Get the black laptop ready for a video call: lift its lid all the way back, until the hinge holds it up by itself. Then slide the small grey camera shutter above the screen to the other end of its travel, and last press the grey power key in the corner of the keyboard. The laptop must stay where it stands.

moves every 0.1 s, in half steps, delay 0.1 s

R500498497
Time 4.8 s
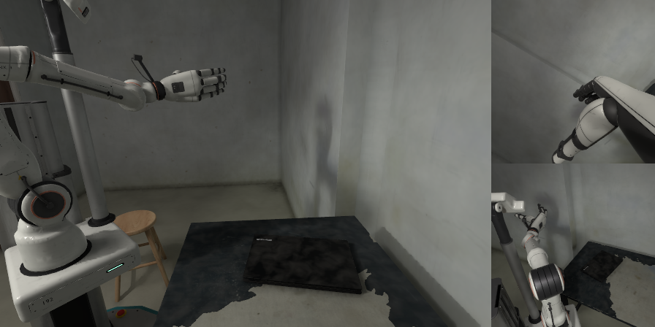C517 R454492521534485593594498465136t521485675i530648677m506649678r482650673l460647646e341483392

R502504491497502500500t500506501i500494501m500494500r500494500l500496502
R505514484493506499500t500511501i500489501m500488500r500488500l500492504
R511530473487510497500t500511501i500488501m500488500r500488500
R519544464481514498500t500512500i500489500m500488500r500488500
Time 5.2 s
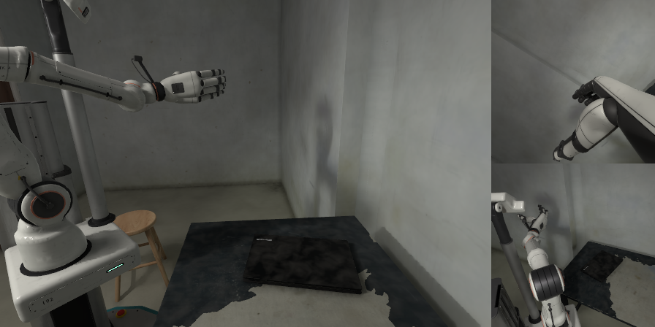C517 R455494519537489592593497463125t522493677i530639678m506640678r482641673l460641649e340483392

R525554453474518500500t500512500i500489500m500488500r500488500l501497502
R526562449470520499500t500512500i500490500m500488500r500488500l501496502
R527566447468522498500t500512500i500489500m500488500r500488500
R528568450467522499500t500512500i500489500m500488500r500488500l500494503
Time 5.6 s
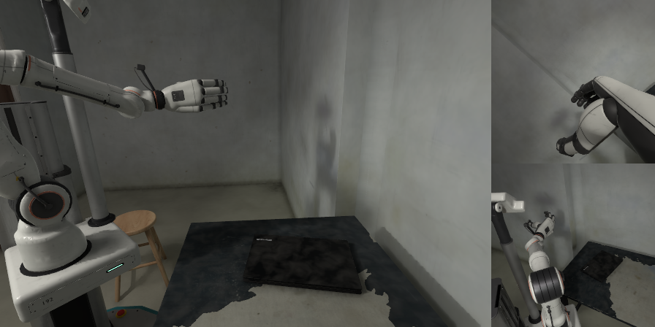C517 R462508509549506587587487453096t521508677i530625678m506625678r482625673l461636651e339483391

R528564453467520502500t500510500i500489500m500490500r500495500l500492503
R528564453467520502500t500503500i500499500m500499500r500496500l500489503
R529562454466520501500t501513499i500494499m500496499r500497500l500487501
R528560459466520501500t500502500i500498500m500498500l499499499
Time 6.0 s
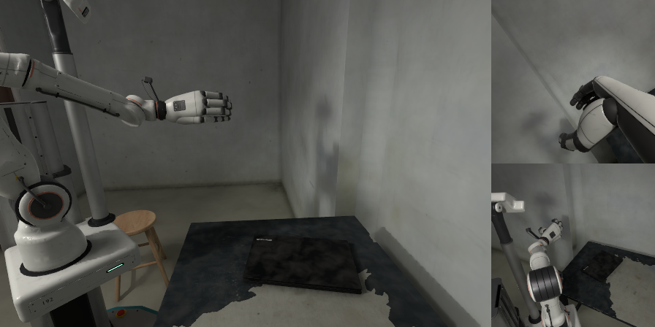C517 R468523498561527575579474445077t522518677i530616678m506616678r482617673l462622656e339483393

R529560462467520502500t500506500i500494500m500496500l499497498
R529560462467520502500t499495500i500501500m500500501l500498499
R530560463466520503500i500501500l500496500
R531560466466520503500
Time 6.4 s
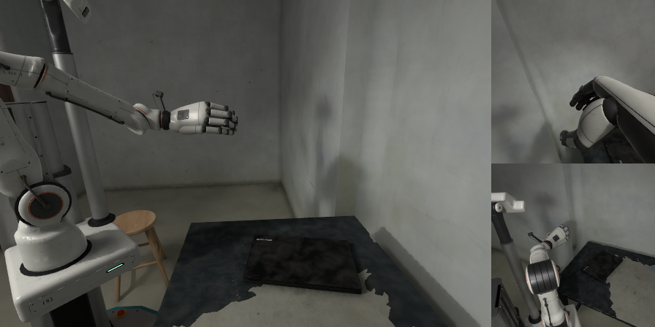C517 R475537488570544557572460443069t521522676i530612678m506613678r482614673l461618655e343482398

R531560466468518505500
R531560466468518505500
R532562467467520506500
R530562470467518506500
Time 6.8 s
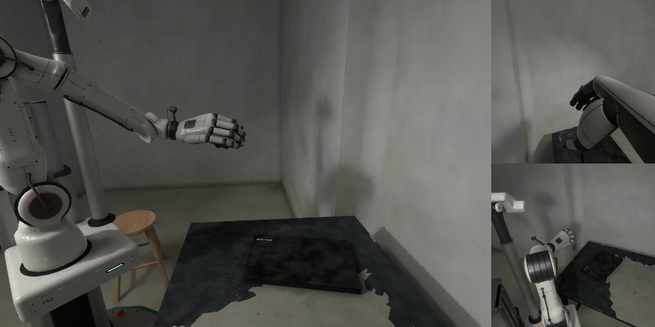C517 R483553479574559531565447445072t521519676i530613678m506613678r482614673l461617655e353480409

R530564470467518506500
R531562468467518506500
R534564471468518508500
R534562471468518508500
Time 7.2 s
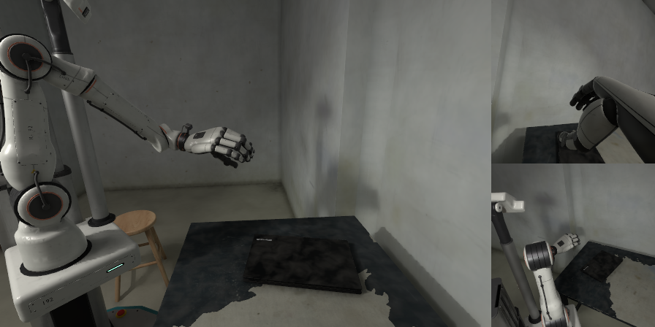C517 R489566472574567508562438451072t521519676i530613678m506613678r482614673l461617655e362481418

R534564471468518508500
R536564472468516508500
R537566473467516509500
R538566472467516509500
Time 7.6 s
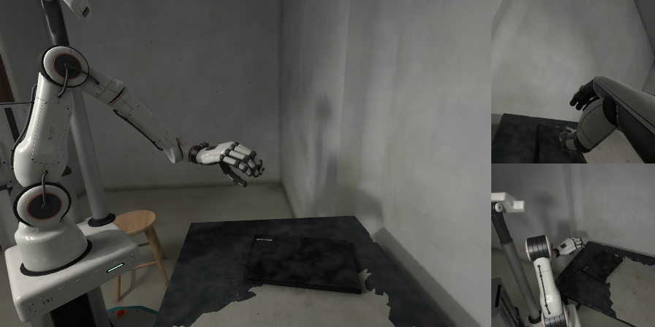C517 R497581464568571482560431460072t521519676i530613678m506613678r482614673l461617655e376485432

R540568470467516509500
R541572469467516509500
R538572469470514509500
R534566471472512508500
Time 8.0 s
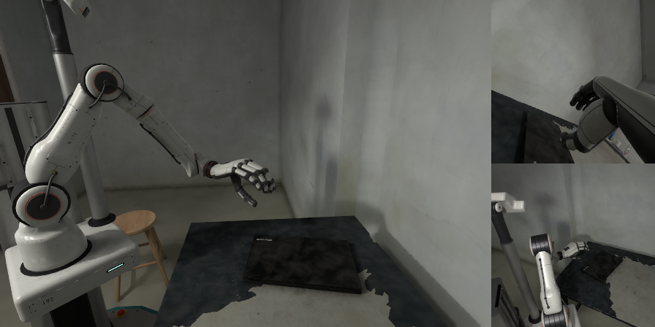C517 R506596457559567456561427470072t521519676i530613678m506613678r482614673l461617655e392496444

R523550478479510506500
R513532484487506503500
R505516491493502502500
R501506496497500500500
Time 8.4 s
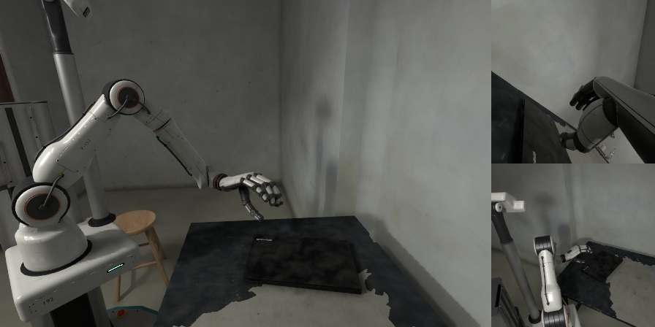C517 R510606452553563443563426476072t521519676i530613678m506613678r482614673l461617655e403506451

R501502498
R501500498500500500500
hold
hold
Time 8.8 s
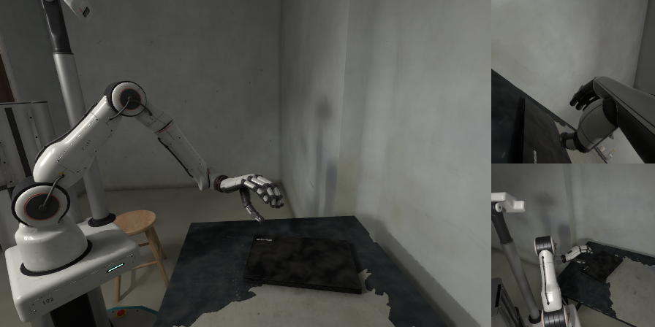C517 R510607451553562442563426477072t521519676i530613678m506613678r482614673l461617655e404507451

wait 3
R497498497
hold
R498496499
hold
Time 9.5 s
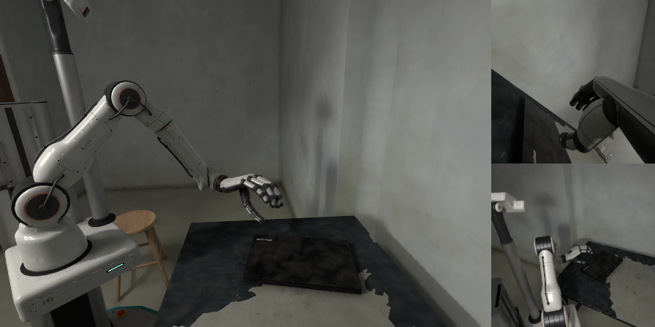C517 R510607451553563443563426477072t521519676i530613678m506613678r482614673l461617655e404507451

R498498499
hold
R504502501
R515506507
R528514513497500500500
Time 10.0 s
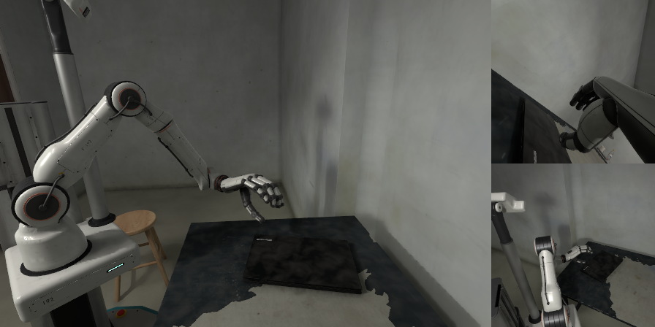C517 R511607452553563442563426477072t521519676i530613678m506613678r482614673l461617655e404507451

R540522520496502502500
R555528527
R567532532499500502500
R570536531497500503500
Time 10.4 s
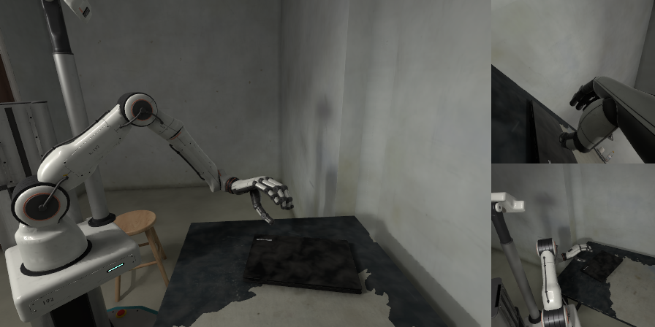C517 R521612457551562440564426478072t521519676i530613678m506613678r482614673l461617655e410516455

R572538533
R560540521498500499500
R544544503497498497500
R529540487498498496500
